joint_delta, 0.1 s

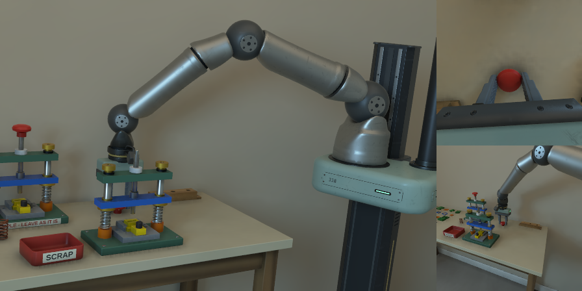R joints 39 64 -8 71 11 47 61, 506 -440 821, 0 1 -100, 93 -36 0, 41. Torso joints 580. Base. Camera 1640 654 1304, -80 -56 -19, -59 80 9

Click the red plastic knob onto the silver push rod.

R497491499504500505502490
